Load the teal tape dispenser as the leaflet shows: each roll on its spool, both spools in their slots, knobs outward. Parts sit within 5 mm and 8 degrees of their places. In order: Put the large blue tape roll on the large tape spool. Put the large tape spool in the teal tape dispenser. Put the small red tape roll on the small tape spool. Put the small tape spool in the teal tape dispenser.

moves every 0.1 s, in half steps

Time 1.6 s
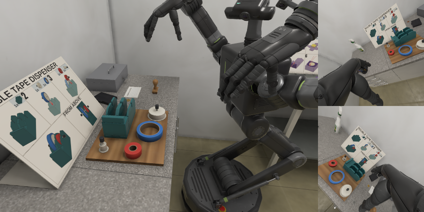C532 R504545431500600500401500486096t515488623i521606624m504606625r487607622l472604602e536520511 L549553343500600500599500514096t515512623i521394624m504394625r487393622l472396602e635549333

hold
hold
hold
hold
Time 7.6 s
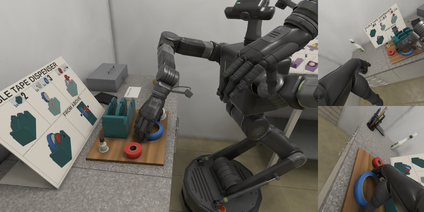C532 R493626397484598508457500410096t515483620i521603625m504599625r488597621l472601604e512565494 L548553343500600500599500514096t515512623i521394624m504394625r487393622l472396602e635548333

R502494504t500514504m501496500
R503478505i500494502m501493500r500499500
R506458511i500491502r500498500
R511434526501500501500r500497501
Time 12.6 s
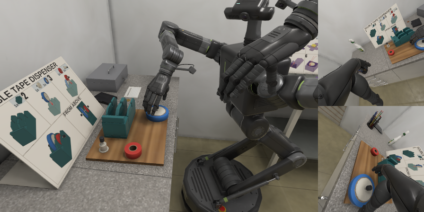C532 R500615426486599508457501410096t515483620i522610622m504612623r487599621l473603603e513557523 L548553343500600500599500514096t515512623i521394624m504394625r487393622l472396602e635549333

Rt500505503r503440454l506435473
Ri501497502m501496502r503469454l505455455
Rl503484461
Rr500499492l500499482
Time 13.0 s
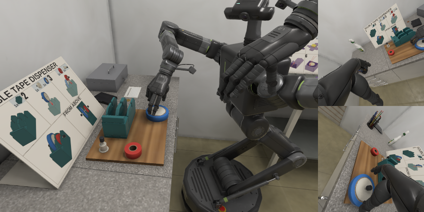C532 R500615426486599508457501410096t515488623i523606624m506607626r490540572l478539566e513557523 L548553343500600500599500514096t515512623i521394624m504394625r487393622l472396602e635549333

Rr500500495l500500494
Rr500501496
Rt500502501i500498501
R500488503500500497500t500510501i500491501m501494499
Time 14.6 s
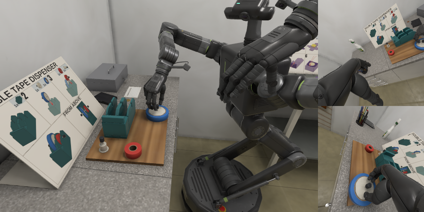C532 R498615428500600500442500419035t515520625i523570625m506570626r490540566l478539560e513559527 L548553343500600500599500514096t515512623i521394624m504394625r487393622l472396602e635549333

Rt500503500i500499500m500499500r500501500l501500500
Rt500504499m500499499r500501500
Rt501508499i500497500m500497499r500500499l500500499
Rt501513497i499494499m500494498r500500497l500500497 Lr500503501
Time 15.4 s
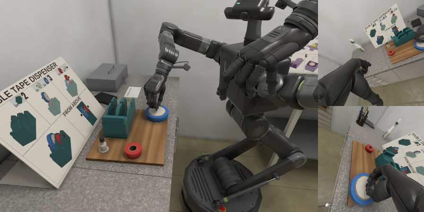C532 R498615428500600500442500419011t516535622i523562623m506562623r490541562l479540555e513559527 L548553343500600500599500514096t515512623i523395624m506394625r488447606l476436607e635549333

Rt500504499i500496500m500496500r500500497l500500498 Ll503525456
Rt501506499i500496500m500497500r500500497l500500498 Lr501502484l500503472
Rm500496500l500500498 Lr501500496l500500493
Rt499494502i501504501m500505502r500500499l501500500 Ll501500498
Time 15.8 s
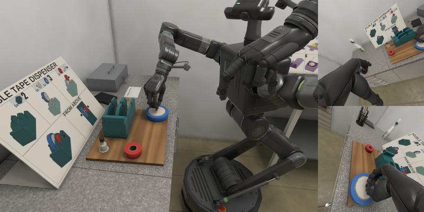C532 R498615428500600500442500419009t516535623i523560624m506559624r490540559l479540553e513559527 L548553343500600500599500514096t515512623i524395624m506394625r490460567l478461562e635549333

Rt499488502i501510501m500510502r500500505l500499505 Ll501500498
R499502501500502500500t500498501i500502501m500502501r500500508l500499507 Lt500496501i500507501m500504500
R500506503t501508499i499495500m500495499r500500505l500500504 Lt500491501i500512501m500509500
R503506503499502499500t500502500i500499500m500499500 Lt500489501i500514501m500512500
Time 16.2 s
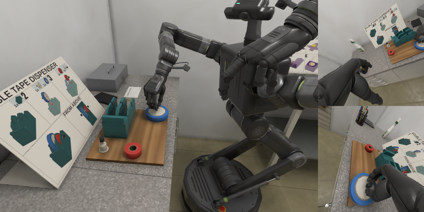C532 R498616428500600500441500419013t516533624i523562625m506561625r491540565l479539558e513559527 L548553343500600500599500514089t515506624i524404626m506400625r491460567l479461560e635549333

Rt500504500i500497500m500497500r500500501l500500501 Lt500487500i500512500m500512500
R500500503t500498501i501496500m500496501 Lt500488500i500511500m500512500
Rt500498500i500495500m500495500 Lt500487500i500511500m500512500
Ri500495500m500498500 Lt500493500i500504500m500511500
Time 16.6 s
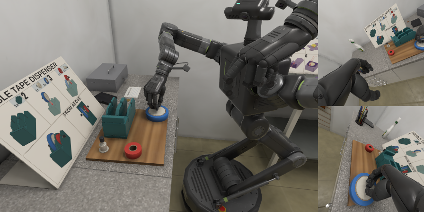C532 R498617428500600500441500419012t515531624i524559625m507559626r491540566l479539559e513560527 L548553343500600500599500514059t515491624i524418626m506415625r491460567l479461560e635549333

Ri500495500m500501500 Lt500495500i500504500m500505500
Ri500494500 L500498506500502503500t500501500i500501500m501500500
Rt500505499i499498499m500497499 L495500514502506510500t500496500i500503500m500501500r499500499l500499499
R501494501t501510498i498496498m499494498r500500497l500501498 L487504526505512518500t500498500i500501500m500502500
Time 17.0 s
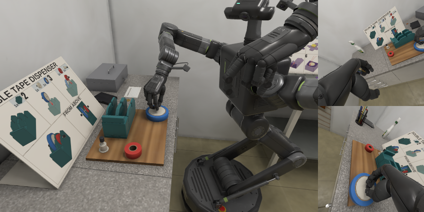C532 R498617428501600500441500419010t515532624i524557626m507558625r491540566l479539559e513560527 L548553345496600501599504511053t515488624i524421626m506419625r490460566l479461559e635550332

R500480503499500499500t501513497i498495497m499492497l501500497 L476510545508516524500t500496500i500502500
R496464502495502493500t501508498i499495498m500496498l501500497 L464516564510520528500t499500500i500500499m500501500
R489448501491506484500t501508498i499494498m500496498r500500497l501501498 L456520576512524529500t500499500
R480440501486510477500t501509498l500500498 L451522582513526530500i500499500
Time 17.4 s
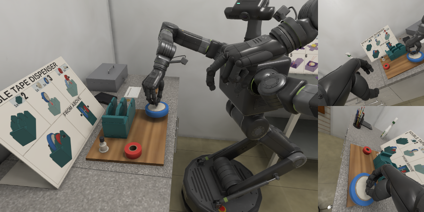C532 R498611428506600497439501420008t515533624i524557625m506557625r491540563l479539556e513559529 L541556356480597509598520499051t515486624i524421625m506420625r490460566l479460559e631562326

R472436499483510471500t501510497m500494498r499500497l500500498 L447526581512526529500
R466438496480510469500t501512496i499493497r499500497l500500498 L444526584513526528500e449556476
R464444495481510467500t501513496l500501498 L442526580513528525500e449546482
R464448495481512467500m499494497r500501497l500501498 L439526580514530523500e437550484
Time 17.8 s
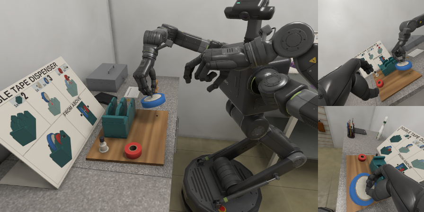C532 R491597426529594481434505425008t515534624i524556625m507557625r490540559l479540553e513561530 L528563374464590525589541482051t515486624i524421625m506420625r490460566l479460559e620574321

R466454493483512468500l500501498 L437526580513532522500e408568483
R464460492481510470500m499493497l500501498 L432528579512532519500e383582493
R464464492480510469500 L429524579512534516500
R466472493480510469500r500501499l500501499 L427524576511536512500
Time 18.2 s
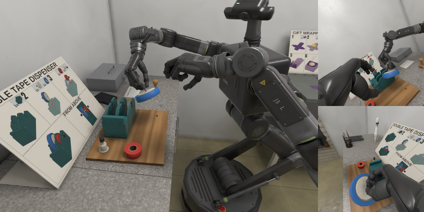C532 R484589424546582466430510430007t515534624i524556625m506556625r490541557l478541551e511566528 L513568391461582542577553466051t515486624i524421625m506420625r490460566l479460559e597589320

R470474495481510467500 L424522579510538509500
R477480496483510468500 L425520578509536505500
R484484497483508471500t500513496i498494498m500494497r500502499 L433516569506532502500
R490488499484508475500 L445514556504526501500
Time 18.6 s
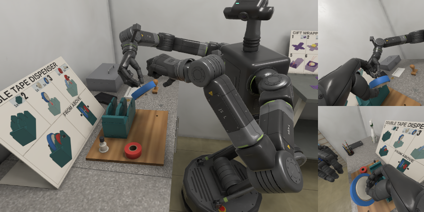C532 R480585422560565454429517432007t515534624i524556625m506556625r490543556l478542551e510571525 L499572406471579555566558451051t515486624i524421625m506420625r490460566l479460559e572601328

R496496502488506481500 L464514540
R500498503491504486500 L480512522
L495508509500500500500
R503496500
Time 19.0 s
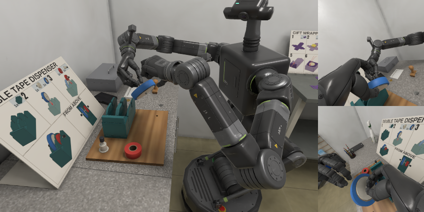C532 R479585422563558449428519433007t515534624i523556625m506557625r490543556l478542551e510574526 L495575410474578556564558449051t515486624i524421625m506420625r490460566l479460559e565604333

L501500501
hold
hold
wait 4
L504496504
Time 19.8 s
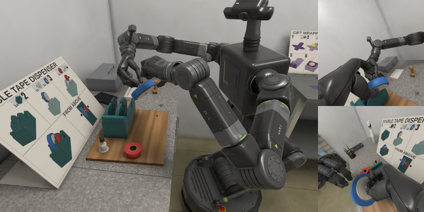C532 R479585422563558449428519433007t515534624i523556625m506557625r490543556l478542551e510574525 L495575410474578557564558449051t515486624i524421625m506420625r490460566l479460559e565604333

hold
hold
Li500501500m500501500
L500506503503500505500t500495500i500505500m500505500
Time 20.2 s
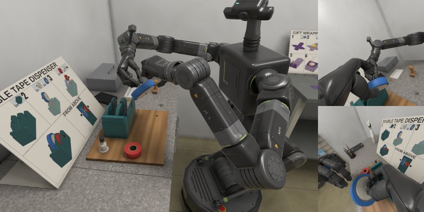C532 R479585422563558449428519433007t515534624i523556625m506557625r490543556l478542551e510574525 L495575410474578557564558449050t515486624i524421625m506421625r490460566l479460559e565604333

L497516503508500509500
L491526508508500509500i500505500m500505500
L484530512505500507500t500496500i500505500m500505500
L482528514t500496500i500505500m500505500
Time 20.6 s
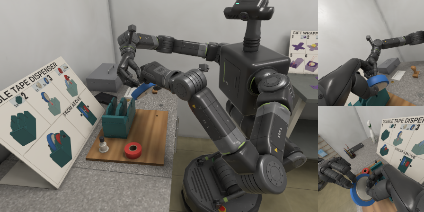C532 R479585422563558449428519433007t515534624i523556625m506557625r490543556l478542551e510574525 L492580412469574560560564452038t515480624i524428625m506427625r490460566l479460559e568610333

L485524514t500496500i500505500m500505500
L492512509t500496500i500505500m500505500
Lt500496500i500505500m500505500
Lt500496500i500505500m500505500
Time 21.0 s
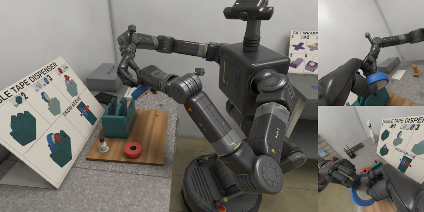C532 R479585422563558449428519433007t515534624i523556625m506557625r490543556l478542551e510574525 L491583413469574560560564452027t515476624i524434626m506433626r490460566l479460559e567612335

R503496503 Lt500496500i500505500m500505500
Lt499500500i500505500m500500499
Lt500498499i500501499m500502499
Rt500513495i499495498 Lt500490498i499504499m500505498r500500499
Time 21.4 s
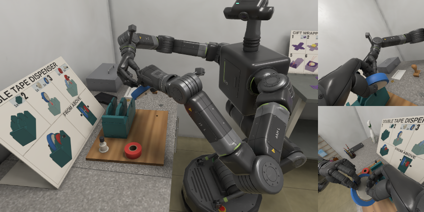C532 R479585422563558449428519433007t515534624i523556625m506557625r490543556l478542551e510574526 L491583413469574560560564452025t515476624i524436625m506434625r490460566l479460559e567612335

Lt502482495i499506497m500509497r500500497l500500497
Lt502479494i498510497m500510496
Lr500500497l501500497
Lm499511496r500500497l501499498
Rt500506498i500497499m500497498 Ll501499498
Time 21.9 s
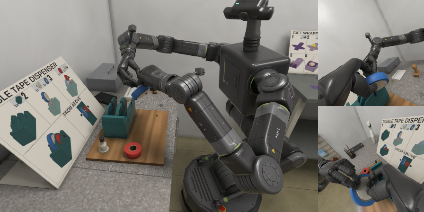C532 R479585422563558449428519433007t515534623i524557625m506557625r490543556l478542551e510574526 L491583413469574560560564452022t515473624i523437625m506435625r490460561l479460555e567612335

R502496504t500499500i500499500m500499500 Lr500499497l500500498
R500496506i500501500m500501500 Lr500499497l500500498
Rt500499500i499502500m500502500
R495490509t500498500i500502500m500502500 Lr500499498l500499498
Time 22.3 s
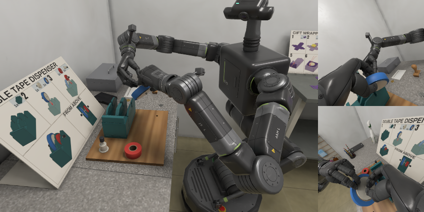C532 R479585422563558449428519433012t515532624i524559626m506559625r490543556l478542551e510574526 L491583413469574560560564452022t515473624i523437625m506435625r490459558l478460553e567612335

R484480515t500497500i500503500m500502500
R473468524t500491501i500510500m500511500r500498504l500499503
R468462533t500490501i500512500m500514500 Lm500510496r500499499l500499499
R475462552t500493501i500510500m500511500r500498507l501498506 L499492504500496497500
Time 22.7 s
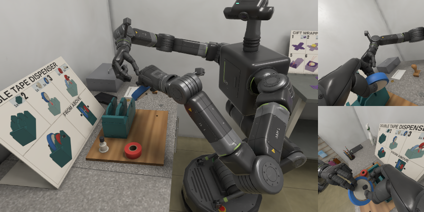C532 R473579427563558449428519433031t515523624i524569626m506571625r490541559l478541553e510572525 L491583413469574560560564452022t516473624i523437625m506435625r490458557l478458552e567612335

R493466580499498499500m500504500r500500504l500499503 L492488506497492492500
R509470601499496499500t500499500r500500504l500500503e515492567 L480482514493486483500
R518474615500496497500l500500502 L463480521492482476500
R518478612r500500502 L452478524490478475500
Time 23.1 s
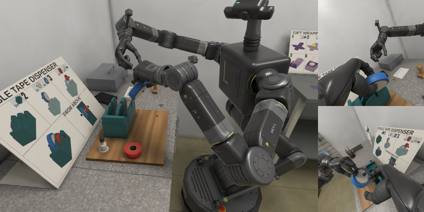C532 R475573447565557449430520432035t515522625i524572626m506572625r490541564l478540558e513570537 L485580415473580554573553456022t516473624i523437625m506435625r490458557l478458551e561606337

R512486607500500500500r500500502 L443482522490476472500
R507488589501502501500l501500501 L437482519490476472500
R502488566501502501500r500499501 L435486519491476474500
R502488540501502501500 L436490515491476474500
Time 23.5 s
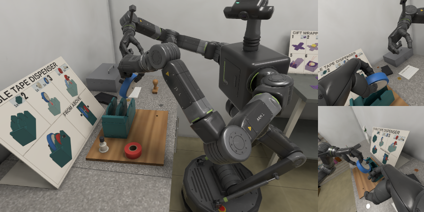C532 R476571464564558449428519433035t515522625i524572626m506572625r490541566l479540559e518571549 L472578419482588544588535467022t516473624i523437625m506435625r490458557l478458551e547596345

R501494514l500499501 L436494512491476474500
R503500500 L440496508491476474500
R504502498 L441500503493474475500
L450502499494476476500
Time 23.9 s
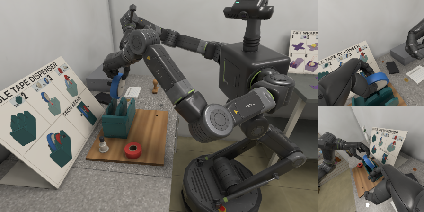C532 R476571465563558449428520433035t515522625i524572626m506572625r490540566l479539559e519572551 L461578420491592538596517479022t516473624i523437625m506435625r490458557l478458551e537586356

R503496503 L464504495496478480500t500481494r500499499
R503496500 L481504494496484486500
L493504496498490493500
L498504496498494496500
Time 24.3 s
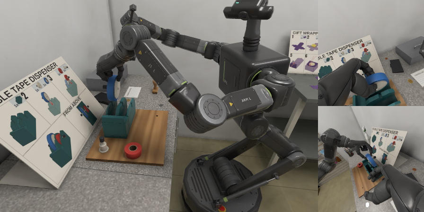C532 R476571465563558449428520433035t515522625i524572626m506572625r490540566l479539560e519571551 L456580420498594535599506491022t515473624i523437625m506435625r490457556l478458551e533581362

L501504499
L503502500500500500500
L503502500
hold
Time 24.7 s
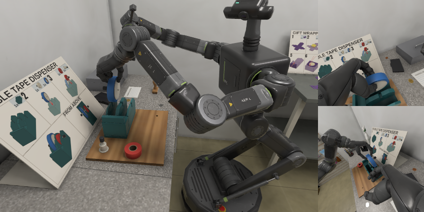C532 R476571465563558449428520433035t515522625i524572626m506572625r490540566l479539560e519572551 L455581420498594534600505492022t515473624i523437625m506435625r490457556l478458551e533582362

L503498500
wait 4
R503498497 L503498497
hold
hold
hold
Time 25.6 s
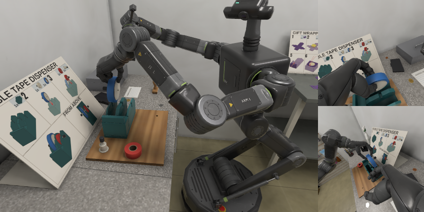C532 R476571465563558449428520433035t515522625i524572626m506572625r490540566l479539560e519572550 L455581419498594534600505492022t515473624i523437625m506435625r490457556l478458551e533582362

L500500500500502494500
L499504501498504490500
L499508501500504492500
L500512500
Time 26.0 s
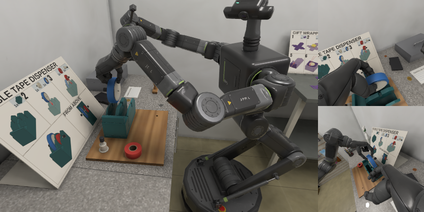C532 R476571465563558449428520433035t515522625i524572626m506572625r490540566l479539560e519571550 L455582420503594534599501490022t515473624i523437625m506435625r490457556l478458551e532581364

L501512499
L501512499
L504512498
L504514498
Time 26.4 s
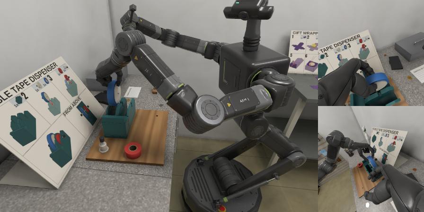C532 R476571465563558449428520433035t515522625i524572626m506572625r490540566l479539560e519572550 L455585420504594534599500489022t515473624i523437625m506435625r490457556l478458551e533583363

L504520498
L503528500e505514491
L503536500
L501536499
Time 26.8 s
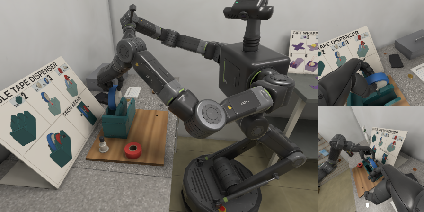C532 R476571465563558449428520433035t515522625i524572626m506572625r490540566l479539560e519572550 L455592420504594534599500489022t515473624i523437625m506435625r490457556l478458551e534586361

L503532500
L503526500t502480494i499509497
L504522498
L503522500
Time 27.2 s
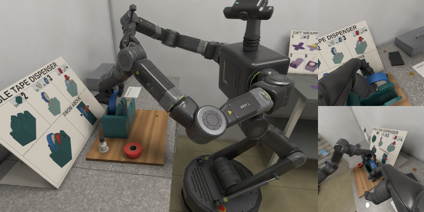C532 R476571465563558449428520433035t515522625i524572626m506572625r490540566l479539560e519572550 L455598419504594534599500490022t515473624i523437625m506435625r490457556l478458551e535590360

L503516500
hold
L501500499
hold
hold
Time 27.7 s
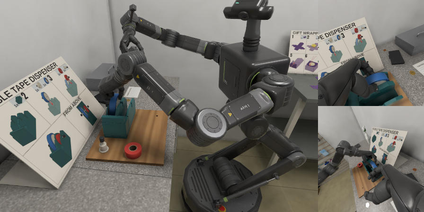C532 R476571465563558449428520433035t515522625i524572626m506572625r490540566l479539560e519572550 L455601419504594534599500489022t515473624i523437625m506435625r490457556l478458551e535592360

hold
L503498500t501490498i500505499m500505498
L503500500t499500500i500501500m500501500
Lt500501500i500499500m500499500
L503496500t500501500i499498500m500498500
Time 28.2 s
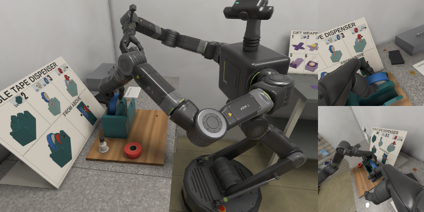C532 R476571465563558449428520433035t515522625i524572626m506572625r490540566l479539560e519572550 L455601419504594534599500489026t515476624i524436625m506434626r490457556l478458551e535592360

L503478500t500501500i500498500m500498500
L505458497t500502500i500497500m500497500
L513446482t500508500i500490500m500491500r500501504l501502502
L526450462497502500500t500513500i500485500m500486500l500501503
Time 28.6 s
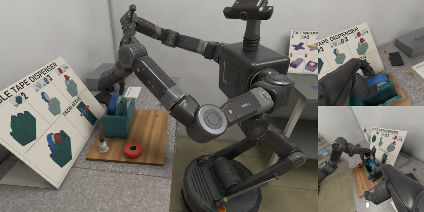C532 R476571465563558449428520433035t515522625i524572626m506572625r490540566l479539560e519572550 L456593417504594534599500489037t515480624i523429626m506428626r490458558l478459552e535589360

L540462431496504502500t500517500i500482500m500483500r500502507l501502505
L548476407495506503500t500518500i500482500m500483500l500501504
L549496394492508503500t500516500i500484500m500484500r500500503e553502432
Re500494500 L548508392490510502500t500509500r500500502l500500502
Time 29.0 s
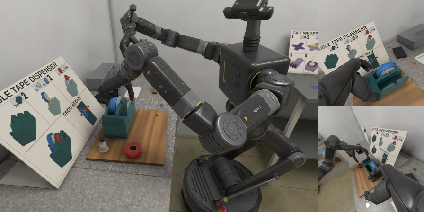C532 R476571465563558449428520433035t515522625i524572626m506572625r490540566l479539560e519572550 L464590401503595530599502486075t515499625i524409626m506409626r490459563l478460557e543588348

L542526396487512502500t500504500r500500502
L538542400483516504500l501500502
L536560412480520504500i500499500r500500502
L537574423478522504500r500501501
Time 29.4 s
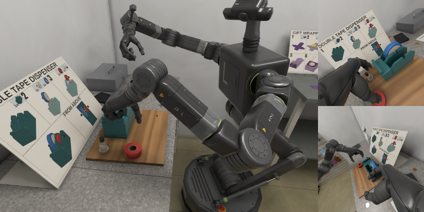C532 R476571465563558449428520433035t515522625i524572626m506572625r490540566l479539560e519571551 L472600378503598517596502473084t515503625i524404626m506404626r490459566l479460559e555592337

L536582444476524506500l500500501
L532578464476524506500
L524564482480520504500
L515542495486514501500
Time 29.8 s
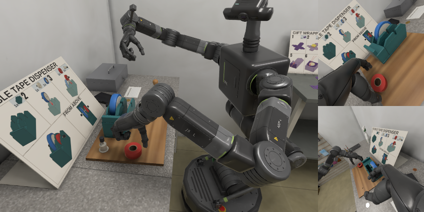C532 R476571464563558449428520433035t515522625i524572626m506572625r490540566l479539560e519571551 L478615370500600502591500458084t515503625i524404626m506404626r490460566l479460559e564598331

L507522501
L503508503497502500500
hold
hold
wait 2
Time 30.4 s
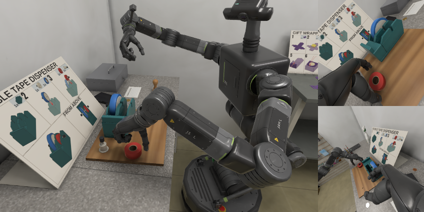C532 R476571465563558449428520433035t515522625i524572626m506572625r490540566l479539560e519571551 L478617370501600500590499457084t515503625i524404626m506404626r490460566l479460559e565599331

hold
L500496503
hold
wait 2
L501516501t500496500i500504500m500504500
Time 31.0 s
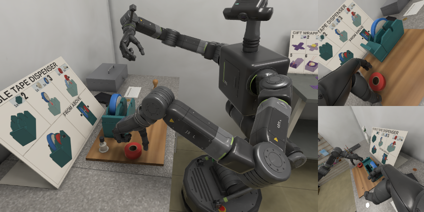C532 R476571465563558449428520433035t515522625i524572626m506572625r490540566l479539560e519571551 L478617371501600500590499457084t515503625i524404626m506404626r490460566l479460559e565599331

L500532500500502503500
L501538499t500496500m500504500e513510498
L503530500t500496500i500504500m500505500
L501516501t500496500
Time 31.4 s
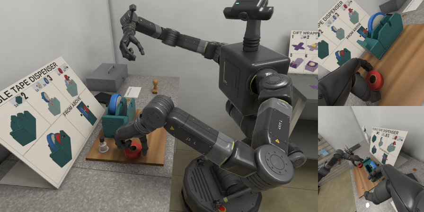C532 R476571464563558449428519433035t515522625i524572626m506572625r490540566l479539560e519570551 L478624370500600500590500456075t515498625i524408626m506408626r490460566l479460559e567601331

L501506501t500496500i500504500m500505500
Lt500496500i500504500m500505500
Lt500496500m500505500
Lt500496500i500504500m500505500
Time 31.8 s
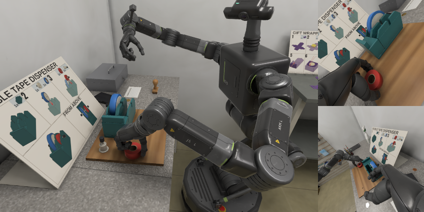C532 R476571465563558449428520433035t515522625i524572626m506572625r490540566l479539560e519570551 L478625370500600500590500456064t515493625i523413626m506415626r490460566l479460559e567601331

Lt500496500i500504500m500505500
Lt500496500i500504500m500505500
Lt500496500i500504500m500506500
Lt500501500i500505500m500501500
hold
